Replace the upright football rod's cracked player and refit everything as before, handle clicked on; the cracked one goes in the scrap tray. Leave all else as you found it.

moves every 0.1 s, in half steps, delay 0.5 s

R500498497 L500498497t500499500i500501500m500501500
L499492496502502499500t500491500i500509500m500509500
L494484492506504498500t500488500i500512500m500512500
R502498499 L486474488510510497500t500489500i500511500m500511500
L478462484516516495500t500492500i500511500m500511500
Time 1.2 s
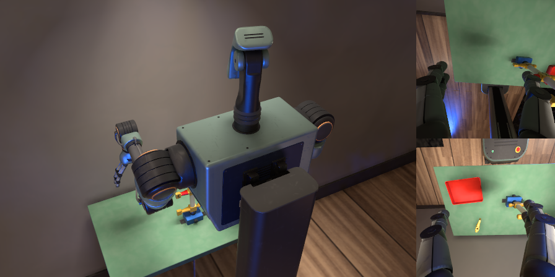C538 R528778545500600500411500453126t500425646i512574647m488574647e559744476 L425778536500600500589500546126t500575645i512426647m488426647e458732465

L473450480522522493500t500494500i500511500m500511500
L469442478527524493500t500494500i500511500m500511500
L464438475528526491500t500494500i500511500m500511500
L463434473528526491500t500493500i500511500m500511500
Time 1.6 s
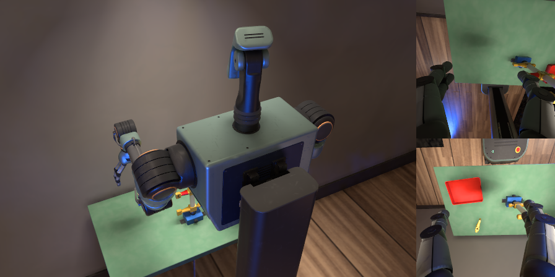C538 R528778545500600500411500453126t500425646i512574647m488574647e559744476 L423775535501600504590497543108t500564646i512438647m488438647e457733462

L463430470528526491500t500492500i500511500m500511500
L462424469528526491500t500492500i500504500m500504500
L461422467526526491500t500491500i500505500m500505500
L458416464528526491500t500491500
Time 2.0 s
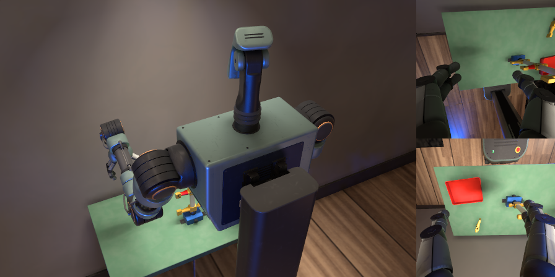C538 R528778545500600500411500453126t500425646i512574647m488574647e559744476 L417764532508597521596486526088t500556646i512451647m488451647e447735453

L459416461528526491500t500501500i500501500m500501500
L459412458528526491500t500490498i500511498m500511498
L459408455527526490500t500496500i500501500m500501500
L461408454527526490500t500496500
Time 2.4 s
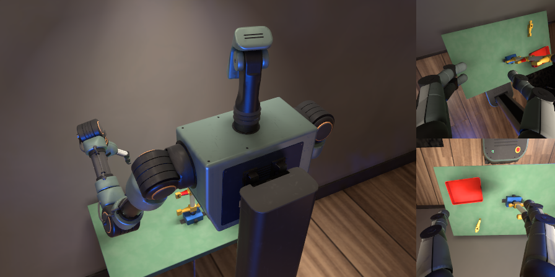C538 R528778545500600500411500453126t500425646i512574647m488574647e559744476 L409749526519591537597478504069t500546646i512460647m488460647e429732440

L460408453528526491500
L460406453528526491500
L461406451528526491500
L464408452528526491500
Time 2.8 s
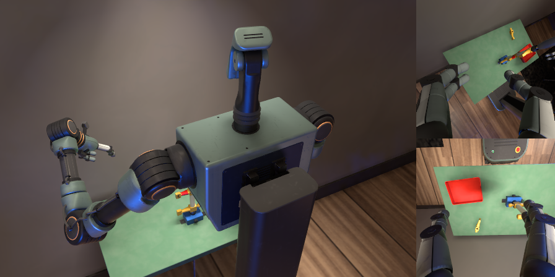C538 R528778544500600500411500453126t500425646i512574647m488574647e559744476 L400731518532581550595474481054t500538645i512467646m488467646e410719423

L466410451528528491500
L469410451528528491500
L472420456526526491500
L477428462524522492500
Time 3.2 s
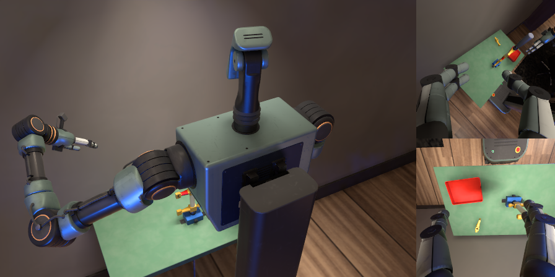C538 R528778544500600500411500454126t500425646i512574647m488574647e559744476 L391712508546568557588475459058t500538646i512463647m488463647e398702409

L483442470520518493500
L487460480512514496500
L496478488506508498500
L502490496
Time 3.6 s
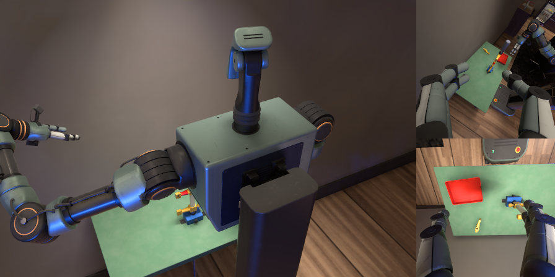C538 R528778544500600500411500453126t500425646i512574647m488574647e559744476 L384695499559555559578480441058t500538646i512463647m488463647e395693405

hold
hold
hold
hold
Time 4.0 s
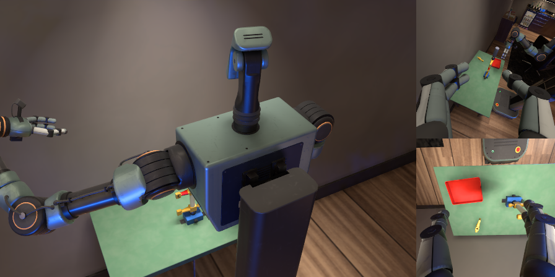C538 R528778544500600500411500453126t500425646i512574647m488574647e559744476 L380685494568545558569484430058t500538646i512463647m488463647e393690409

hold
L506496498
hold
L506496498
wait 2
B500499500
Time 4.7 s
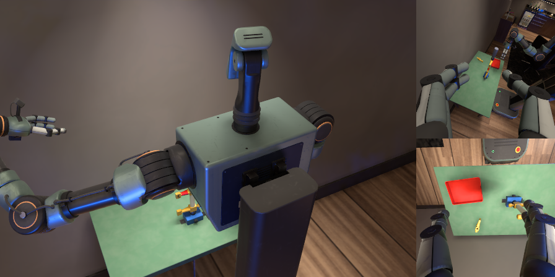C538 R528778544500600500411500453126t500425646i512574647m488574647e559744476 L380684494569545557569484430058t500538646i512463647m488463647e393690410

B500493498
B500482495
B499470491
L516494505 B499458488
B499448485
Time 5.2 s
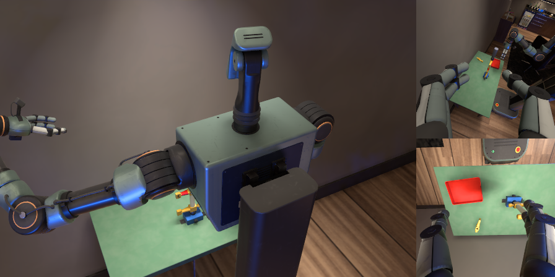C538 R528778544500600500411500453126t500425646i512574647m488574647e559744476 L381684494569545557569484430058t500538646i512463647m488463647e393690410

B499441483
B498435481
B498433481
B498432480
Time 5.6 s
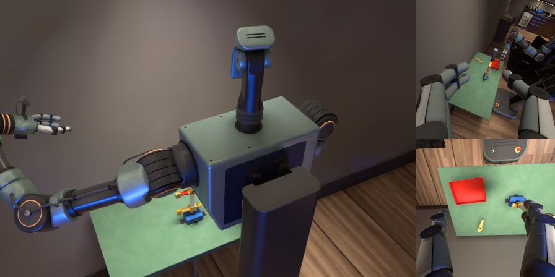C538 R536778548501600500411501455126t500425646i512574647m488574647e571745480 L388685499570544556568484428058t500538646i512463647m488463647e403690418

B498434481
B498438482
B499444484
B499452485
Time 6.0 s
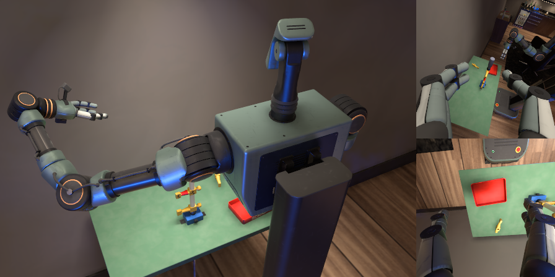C538 R562778558500600500409500459126t500425646i512574647m488574647e590744487 L412684516572545553565484425058t500538646i512463647m488463647e419690431

B499461488
B499472492
B500484496
hold
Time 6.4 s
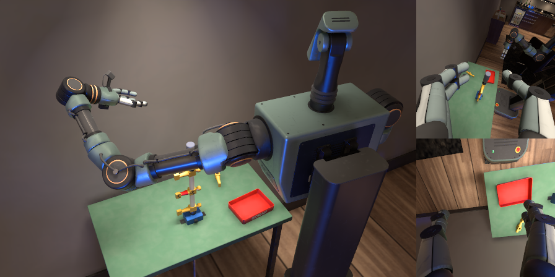C538 R598778568500600500406500465126t500425646i512574647m488574647e623744497 L446684536575545549560484422058t500538646i512463647m488463647e450690453

hold
hold
hold
hold
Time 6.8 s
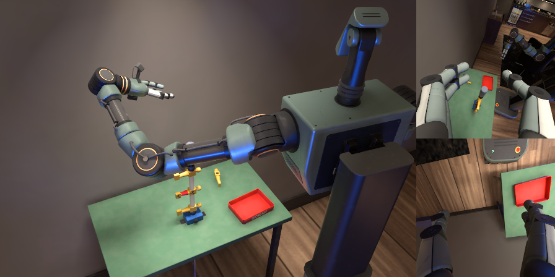C538 R616778573500600500405499468126t500425646i512574647m488574647e636744500 L463684546576545546558484420058t500538646i512463647m488463647e462690461

hold
hold
hold
hold
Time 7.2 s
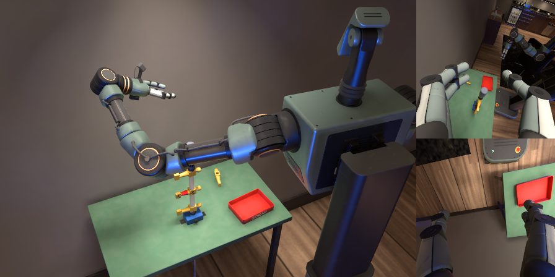C538 R615778573500600500405500468126t500425646i512574647m488574647e636744500 L461684545577545546558484420058t500538646i512463647m488463647e462690461

hold
R502504499 L503504498
R504516499e501518502 L507514500e501518504
R506530498e500534503 L507526500e501534504
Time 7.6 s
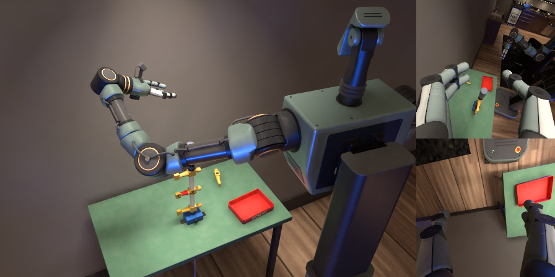C538 R616778573500600500405500468126t500425646i512574647m488574647e636744500 L463684546577545546558484420058t500538646i512463647m488463647e462690461

R504540499e500544503 L506538498e501546504
R503548500e500544500 L503548498e500546500
R502552499e502544499 L500552497e502548499
R502548499e500544500 L503546498e501546502
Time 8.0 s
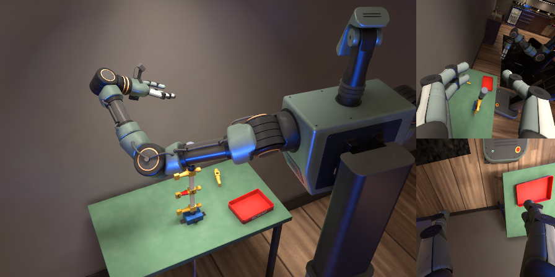C538 R615779573500600500405500468126t500425646i512574647m488574647e636745500 L462685545577545546558484420058t500538646i512463647m488463647e462691460

R502542499e498544501 L505542496e500546503
R502542499e498544501 L506540498e501546504
R503542498e498544501 L503540498e501546504
R503546498e500544500 L503544498e501546504
